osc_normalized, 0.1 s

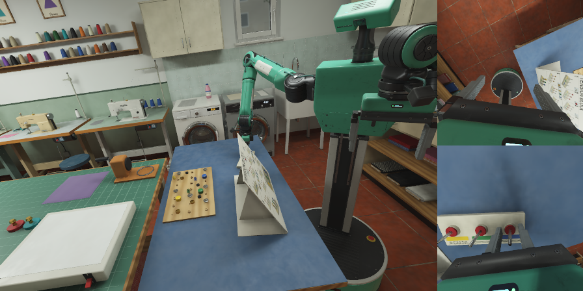R 36 -555 857, 0 0 -100, -94 -34 0, 35. L 610 51 1253, 0 0 -100, 0 -100 0, 110. Base. Camera 1142 -34 1511, -75 -50 -44, -50 86 -12

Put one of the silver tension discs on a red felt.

[0.001, 0.000, 0.005, 0.000, 0.000, 0.000, 0.36, 0.000, 0.000, 0.000, 0.000, 0.000, 0.000, -1.00, 0.000, 0.000, 0.000]
